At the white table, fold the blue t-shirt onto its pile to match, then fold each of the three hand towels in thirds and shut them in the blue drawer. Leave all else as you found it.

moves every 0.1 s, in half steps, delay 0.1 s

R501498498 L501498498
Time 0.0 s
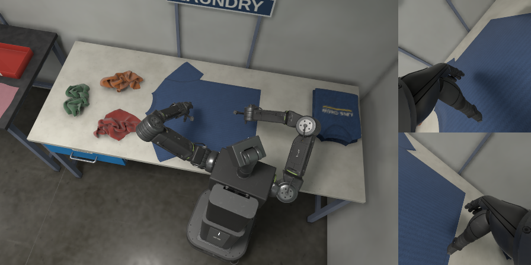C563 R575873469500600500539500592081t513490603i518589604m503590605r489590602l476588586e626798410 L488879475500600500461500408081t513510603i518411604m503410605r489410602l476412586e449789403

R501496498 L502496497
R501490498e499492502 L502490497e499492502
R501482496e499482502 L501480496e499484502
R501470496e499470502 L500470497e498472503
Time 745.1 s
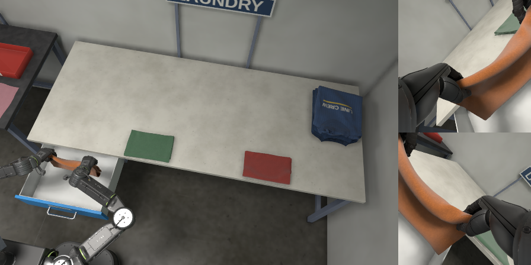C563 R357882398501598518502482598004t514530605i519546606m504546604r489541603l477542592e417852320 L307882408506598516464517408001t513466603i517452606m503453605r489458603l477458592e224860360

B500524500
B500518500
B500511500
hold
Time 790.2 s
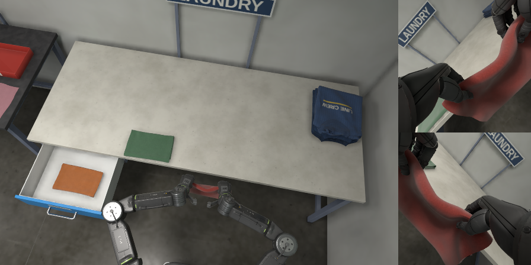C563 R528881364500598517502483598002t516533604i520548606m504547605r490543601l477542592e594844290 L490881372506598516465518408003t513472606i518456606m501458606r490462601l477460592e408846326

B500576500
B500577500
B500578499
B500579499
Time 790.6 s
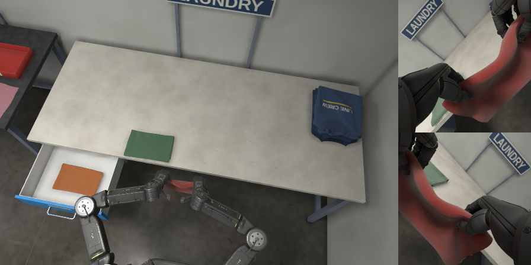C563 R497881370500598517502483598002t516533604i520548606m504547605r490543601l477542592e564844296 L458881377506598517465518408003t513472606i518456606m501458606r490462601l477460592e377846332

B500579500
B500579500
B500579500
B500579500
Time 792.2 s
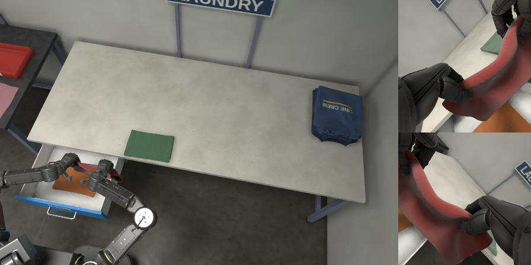C563 R378881393501598517502483598002t516533604i520548606m504547605r490543601l477542592e444844319 L340881400507598516465518408003t513472606i518456606m501458606r490462601l477460592e257846355

B500549500
B500545499
B500541499
B500537500
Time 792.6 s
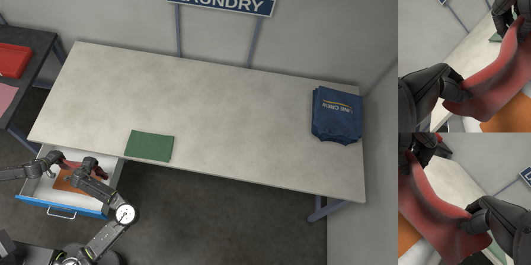C563 R357881397501598517502483598002t516533604i520548606m504547605r490543601l477542592e420844323 L319881404507598516464518408003t513472606i518456606m501458606r490462601l477460592e233846359

B500533500
B500529500
B500524500
B500519500
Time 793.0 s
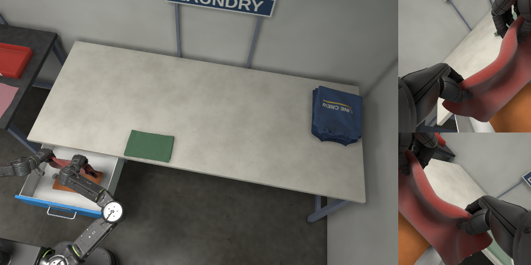C563 R345881399501598517502483598002t516533604i520548606m504547605r490543601l477542592e410844325 L307881406507598516464518408003t513472606i518456606m501458606r490462601l477460592e223846361

B500515500
B500510500
B500505500
hold
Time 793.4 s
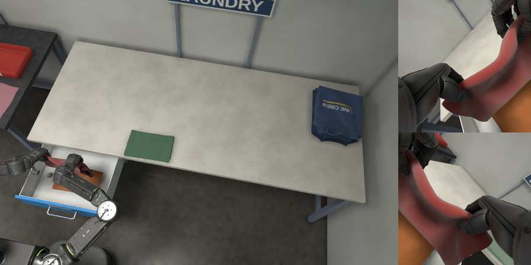C563 R340881400501598517502483598002t516533604i520548606m504547605r490543601l477542592e403844326 L302881407507598516464518408003t513472606i518456606m501458606r490462601l477460592e217846363

hold
hold
hold
hold
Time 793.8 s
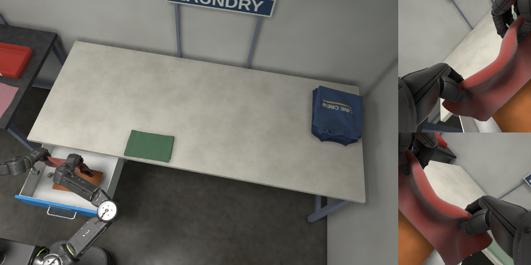C563 R340881400501598517502483598002t516533604i520548606m504547605r490543601l477542592e403844326 L302881407506598517464518408003t513472606i518456606m501458606r490462601l477460592e216846363

hold
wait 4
R497520508510500500500 L495520506508500496500
R495540516518500499500 L491542516518500493500
R493560522526500499500 L488560523524500491500
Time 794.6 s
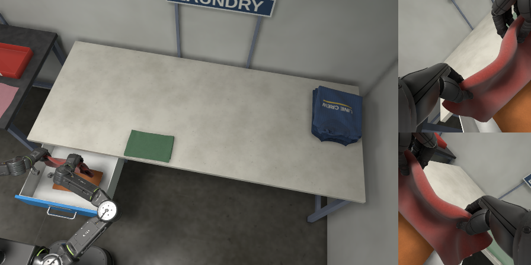C563 R340882400501598520502480598002t516533604i520548606m504547605r490543601l477542592e403844326 L302882408507598518465520409003t513472606i518456606m501458606r490462601l477460592e216847363

R491566526528498499500 L488566526526500489500
R491568526530498500500 L488568526526498489500
R492568524530498500500 L488566523526498489500
R496564522524498501500e494550505 L493564520522500491500e492548494
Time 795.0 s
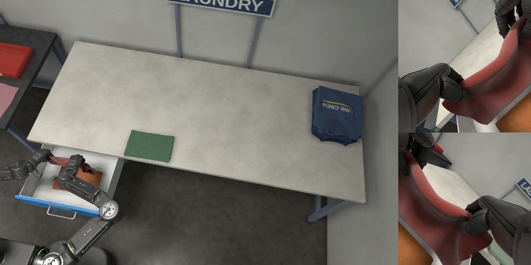C563 R339892405501594534502466594002t516533604i520549606m504547605r490543601l477542592e403852328 L300892413513594532467534412003t513472606i518455606m501458606r490462601l477460592e213855362

R500560517517500500500 L497560518516500495500
R501556516513500500500 L501556516512500497500
R502554514511500498500 L502556514510500497500
R504554515510500500500 L502554514511500496500
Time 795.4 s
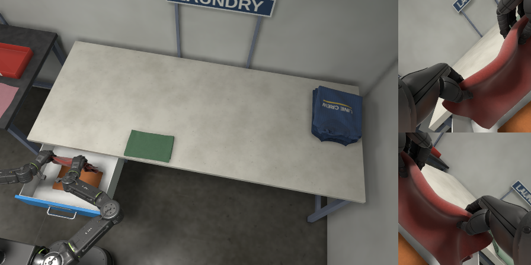C563 R339902409501590543501457590002t516533604i520549606m504547605r490543601l477542592e402860328 L300902417515590540468543416003t513472606i518455606m501458606r490462601l477460592e212862361

R504554515510500500500 L502554514511500496500
R505554514510500500500 L502554514510500497500
R503552512510500500500 L503552512508500496500e511534498
R503548510e488532503 L503548510507500498500
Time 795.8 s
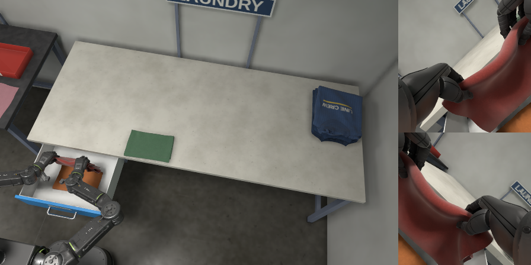C563 R339911412501588548501452588002t516533604i520549606m504547605r490543601l477542592e400866328 L300911419517588545469548418003t513472606i518455606m501458606r490462601l477460592e213869360

R501542506t501530483e490524503 L502540507
R502536504503500500500e490518503 L500536503
R502534501 L500534503
R502532501 L500534503
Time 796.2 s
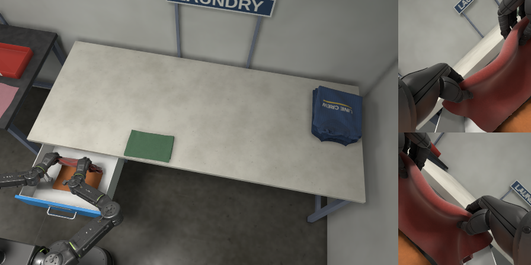C563 R339918413501587550501450587002t516533604i520549606m504547605r490543601l477542592e399871329 L301918421518587547469550419003t513472606i518455606m501458606r490462601l477460592e214873360

R500530500 L500532500
R499528494 L499526494499500502500
R497520488497500500500 L498520486496500502500
R497516480494500501500 L494516481
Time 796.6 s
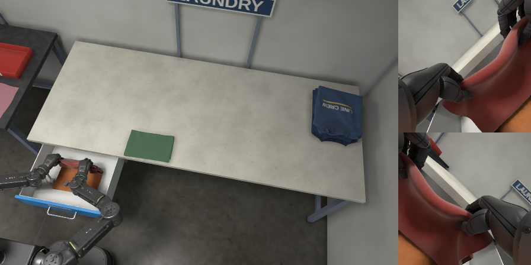C563 R339923413501587550501450587002t516533604i520549606m504547605r490543601l477542592e398874328 L301923421517587546469549419003t513472606i518455606m501458606r490462601l477460592e216876359

R495514476493500500500 L495514476494500501500
R495516476493500500500 L495516476494500501500
R495516476493500500500 L495516476493500502500
R495516476493500500500 L495518476492500504500
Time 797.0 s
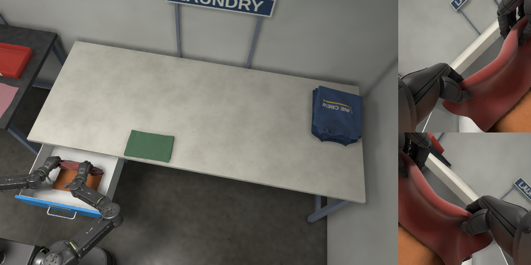C563 R339926410501589546501454589002t516533604i520549606m504547605r490543601l477542592e398875328 L300926417517589543468546417003t513472606i518455606m501458606r490462601l477460592e215877359

R495518476490500500500 L495518476492500504500
R496520475489500502500e502494501 L496518475489500504500
R496520475487500500500e500494503 L496518475489500504500
R496520475487500500500 L496520475488500506500
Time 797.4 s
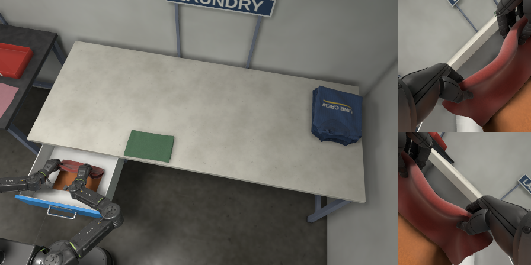C563 R338929406500591542501458591002t516533604i520549606m504547605r490543601l477542592e399876327 L299929414515591539468542415003t513472606i518455606m501458606r490462601l477460592e214878358

R495520476487500500500 L494520475488500506500
R495520476487500500500 L494520475488500506500e499494502
R495520476487500500500 L494520475488500503500e500492503
R496520475487500500500 L495520476488500503500e503496502
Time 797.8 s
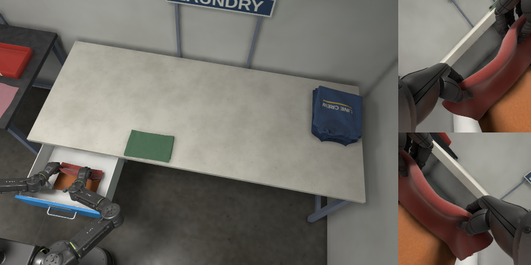C563 R337932403500593536501464593002t516533604i520549606m504547605r490543601l477542592e399875327 L298932410512594533466535413003t513472606i518455606m501458606r490462601l477460592e214878358

R496520475487500500500 L495522476488500503500
R495522476487500500500 L495522476488500506500
R495522476486500499500 L495522476488500506500
R494524478486500499500 L497522478488500506500
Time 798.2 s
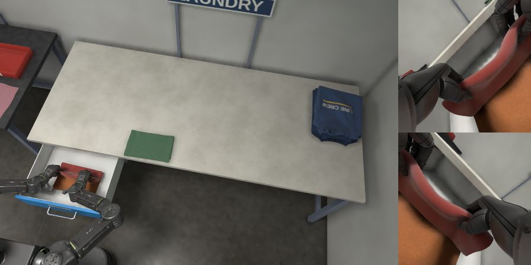C563 R336937398500596528501472596002t516533604i520549606m504547605r490543601l477542592e399876327 L298937406510596526466528410003t513472606i518455606m501458606r490462601l477460592e214878358

R496522479486500499500 L497524478486500505500
R496524479486500499500 L496524479486500505500
R496524479486500499500 L496524479485500506500
R496524479484500501500 L496524479485500506500
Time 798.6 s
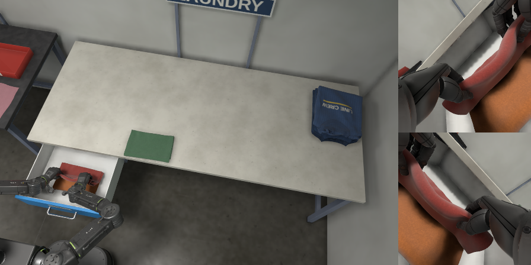C563 R336940395500598521501479598002t516533604i520549606m504547605r490543601l477542592e398876328 L297940403508598520465522409003t513472606i518455606m501458606r490462601l477460592e214878358

R496524479486500502500 L496524479486500505500
R497522480487500500500 L496522482489500504500
R498520483490500500500 L496520485491500506500
R498518486490500500500 L498518486492500504500
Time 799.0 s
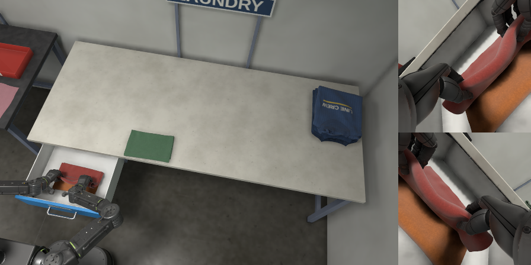C563 R335944392500599514501486599002t516533604i520549606m504547605r490543601l477542592e398877328 L297944399506599513464514408003t513472606i518456606m501458606r490463601l477460592e215879358

R498518486 L498518486492498504500
R498518486492500501500e494500505 L498518486492500504500
R498518489493500500500 L497518488492500504500
R499512492 L497512490493500502500
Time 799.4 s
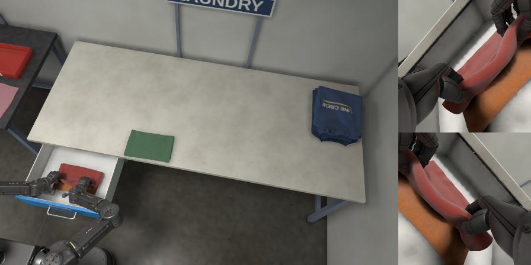C563 R335947390500600509501491600002t516533604i520548606m504546605r490543601l477542592e397878328 L296947397503600509464509407003t513472606i518456606m501458606r490463601l477460592e216880359

hold
hold
L500500497
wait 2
R499496492 L499498492
R498494486 L496494485
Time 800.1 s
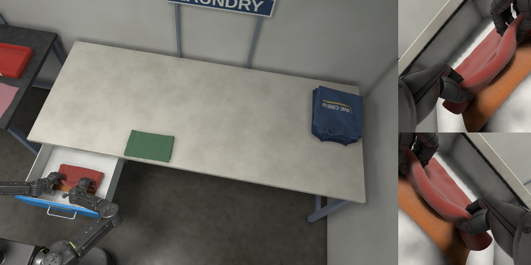C563 R335949389500600508501492600002t516533604i520548606m504546605r490543601l477542592e396878328 L296949397503600506465507407003t513472606i518456606m501458606r490463601l477460592e216880358

R497494480 L496494479e494492501
R497494478 L496492479
L496494485
R498496489
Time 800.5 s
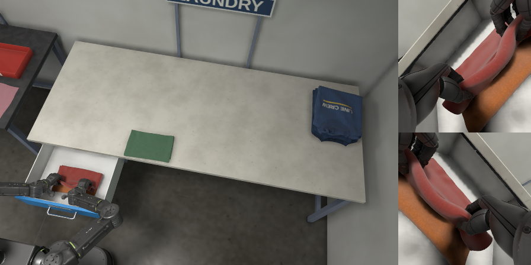C563 R334948387500600508501492600002t516533604i520548606m504546605r490543601l477542592e397878328 L296948394503600507464507407003t513472606i518456606m501458606r490463601l477460592e215879358

hold
hold
hold
R500498497497500500500 L500498497499500502500t504462481
R500498497496500499500t500524489i497485494m499494497r500501500l500502500 L500498497497500500500t503469486i498517492m503507496r501500500l500499500
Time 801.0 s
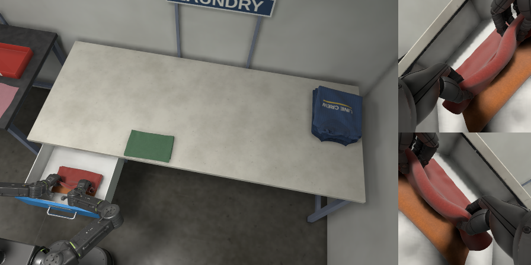C563 R334948386500600508501492600002t516533604i520548606m504546605r490543601l477542592e398878327 L295948393503600506464507407003t513472606i518456606m501458606r490463601l477460592e215879358

R500496497t498505497i498497498m499502499r500508501l499509500 L499496494t500486495i500504498m502498499r500493501l499494500
R499496494497500500500t497499500i498500499m499502500r500506501l500507500 L499496494497500500500t499493498i499500499m501497499r500493501
R498494493497500500500t497492500i498506499m500507500r500510501l500512500 L498494493496500502500t498499499i499492500m500492500r500489501l500491500
R499494492494500501500t497495500i498502499m500503500r500503500l501505500 L499494492496500502500t498496499i499499499m500497500r500494500l500495500
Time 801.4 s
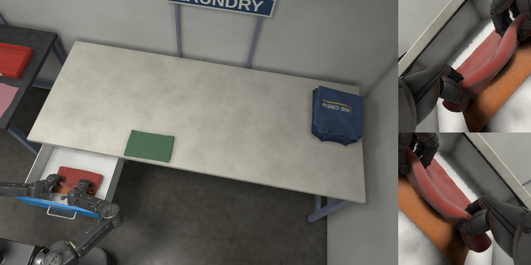C563 R334947385500600506501494600008t515530605i519550606m503550605r490550602l476549592e398878328 L295947393502600505464506407006t514472606i518452606m503454605r490456602l476455592e215879358

R499492492t497491499i498507499m500507500r500506500l500507500 L499492492496500502500t498501498i499495498m500492499r500492500l500493500
R499490492494500501500t499497500i499502500m500502500r500502500l500503500 L499490492496500502500t499499498i499499498m500496499r500498500l500497500
R497488490494500501500t500494500i500506500m500507500r500507500l500507500 L499488492493500502500t499506498i499493498m500492499r500494500l500493500
R497486490493500500500t501497500i501503500m500503500r500504500l500504500 L497486490493500502500t499505499i500495499m500498500r500496500l500496500
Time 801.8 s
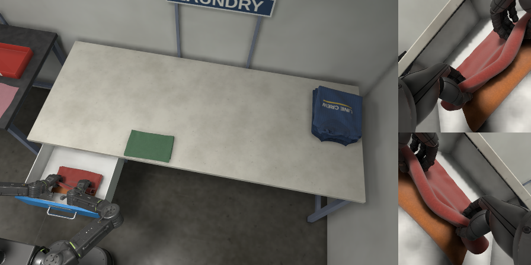C563 R334946384500600503501497600021t512522604i517556605m503555605r490556602l477557592e398877328 L295946391501600503465503407013t512472604i517447604m503446605r490449602l477447592e215878359

R498486489490500500500t501493500i501508500m500508500r500508500l500509500 L498486489492500504500t500510500i500491500m500494501r500491500l500491500
R497484488490500500500t500498500i500502500m500502500r500502500l500503500 L498484486490500503500t501506501i501496501m500496501r500494500
R498480486487500500500t500494500i500506500m500506500r500506500l500506500 L498480486489500504500t501509501i501493501m500491500r500491500l500490500
R496476485487500500500t500497500i500502500m500502500r500502500l500502500 L498476483489500504500t500504501i501498501m500496500r500496500l500496500
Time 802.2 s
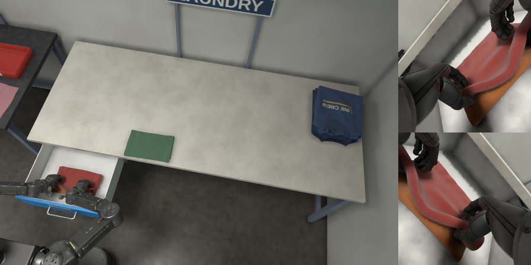C563 R333944382500600498501502600032t513517604i518562605m503562605r490562602l477564592e398875328 L295944390500600498465498406029t512482604i517439605m503440605r490440602l477438592e215876359

R498472483487500500500t500492500i500507500m500507500r500507500l500507500 L498472483488500506500t500507501i500493501m500493500r500492500l501494500
R496468482487500500500t500498500i500502500m500502500r500502500l500502500e502472507 L496468482488500506500t500502500i500498500m500498500r500498500l500498500
R496460482488500499500t500494500i500506500m500507500r500507500l500506499 L498460483488500506500t500506500i500494500m500494500r500494500l500493500
R496456482488500499500t500492500i500508500m500508500r500509500l501505499 L496456482489500504500t500510500i500491500m500491500r500491500l500493500
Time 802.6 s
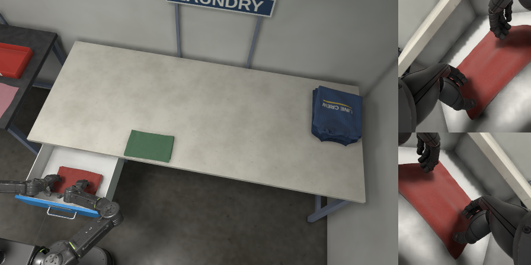C563 R333940380500600491501509600043t512511604i518567605m503567605r490568602l477570592e399872329 L294940387497600492465491407041t512487605i518434605m503434605r490433602l477432592e214873360

R496464485m500508500 L498464486t500509500
R499478492494500501500 L497480490494500501500m500495500l501498499
Ll500498499
L501496498
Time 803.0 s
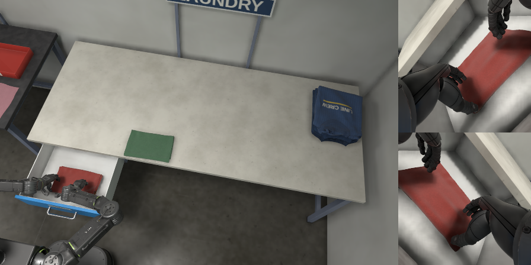C563 R332935378500599487501513599059t512504604i518575605m503576605r490576602l477575591e399868329 L294935385495599487465487407059t512497605i518425605m503425605r490424602l478426592e214870360

hold
L501498498
hold
R503494500t500498500i500502500m500502500r500501500l500501500 L500494500t500503500i500496500m500496500r500496500l499494498
R520470510508500499500t500496500i500504500m500504500r500504500l500503499 L498470513507500498500t500504500
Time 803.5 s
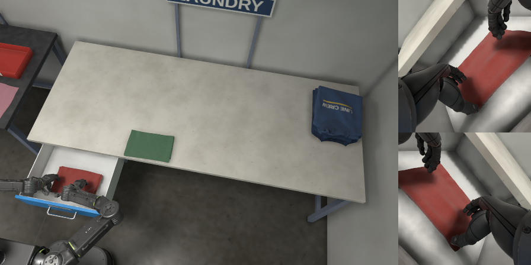C563 R333934378500599486501514599060t512503604i518576605m503576605r490577602l477575591e399868329 L294935385496599487465486407061t512498605i518424606m503424605r490423602l477425592e214870360

R540440520516500499500t500498500i500502500m500501500r500501500l500502500 L496440529516500495500t500503500e486470499
R554418528523500500500t500494500i500506500m500505500r500506500l499506498 L492416541520500493500t500505500i500495500m500495500r500495500l500495498e480460497
R559408531526500499500t500498500i500502500m500502500r500502500l499503499 L494408545523500492500t500503500i500497500m500496500r500497500e480456497
R547406537528500499500t500494500i500505501m500506500r500506500l499506497 L497406548524500491500t500505500i500495500m500495500r500495500l500495498
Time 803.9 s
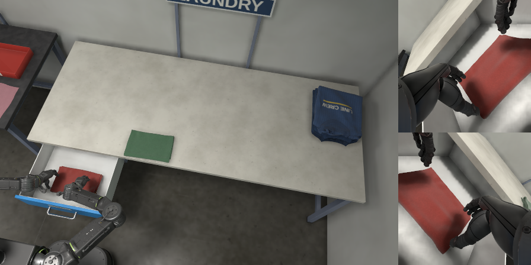C563 R338926381500600494501506600070t512498604i518581605m503580605r490581603l477580590e403865326 L293926390498600494465494407072t512503605i518418606m503419605r490418602l477419589e212867360

R533408542531500498500t500498500i500502500m500502500r500502500l500503499 L503408550528500489500
R520410547531500498500t500495499i500505499m500506500r500506500l500505497e510470490 L507408550531500488500t501504499i500496499m500496500r500495500l500496498
R513410550533500500500i500503499m500504500r500503500l500503499e508472493 L507410550532500487500m500496500
R511410548533500500500t500495499i500505499m500505500r500505500l500504498e506470495 L510410550532500487500t500504499i500497499m500496500r500496500l499496498
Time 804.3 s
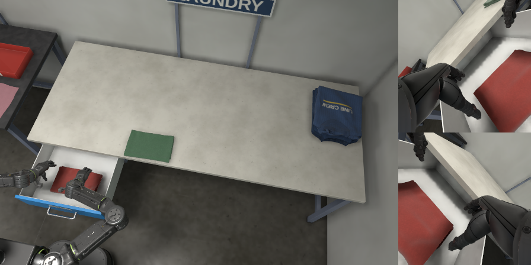C563 R344911389500599511501489599079t512494604i518585605m503586605r489586603l476585587e408859322 L294911399504599510465510407080t513507604i518415605m503414605r490413603l477415587e209861359

R510414547533500500500 L508416546531500488500
R508438533524500498500 L506438535
L503464520514500495500
R502486507 L501486506
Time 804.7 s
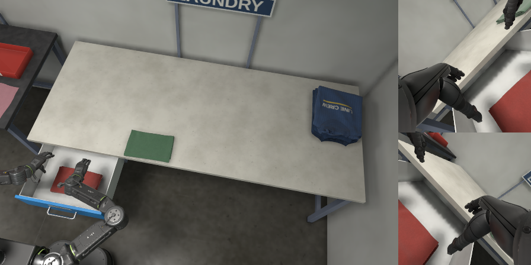C563 R345899396500597526501474597081t512490603i518589604m503589605r489590603l476588586e409855321 L295899406509597524466526410081t512511603i518411604m503411605r489410602l476412586e208858359

hold
R500498500502500501500
R500498497 L500500497500500500500
hold
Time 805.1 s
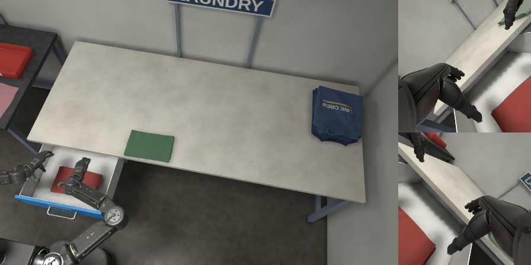C563 R345898397500596528501472596081t512490603i518589604m503589605r489590603l476588586e409855321 L295898407510596526466528410081t512511603i518411604m503411605r489410602l476412586e208858359

B500498500
B500493500
L501498498 B500486500
B500478500
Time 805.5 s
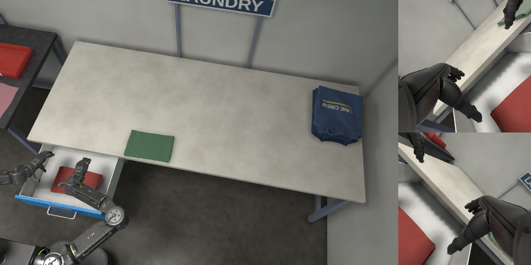C563 R347898397500596528501472596081t512490603i518589604m503589605r489590603l476588586e410855321 L296898406510596526466528410081t512511603i518411604m503411605r489410602l476412586e209858359

B500469501
B500462501
B500455501
B500449500
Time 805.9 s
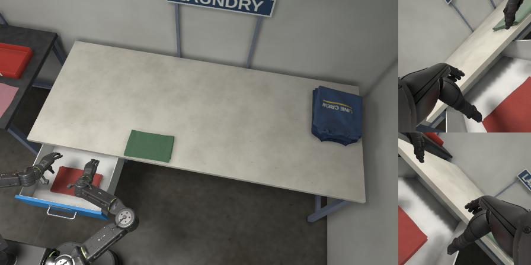C563 R360898394500596528501472596081t512490603i518589604m503589605r489590603l476588586e422855319 L310898404510596526466528410081t512511603i518411604m503411605r489410602l476412586e221858357

B500443501
B500438501
B499434501
B499431501
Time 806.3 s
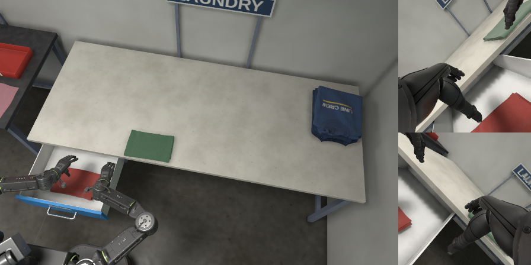C563 R383898390500596528501472596081t512490603i518589604m503589605r489590603l476588586e444855315 L333898399510596526466528410081t512511603i518411604m503411605r489410602l476412586e243858352

B500428501
B500426501
B500425501
B500425501
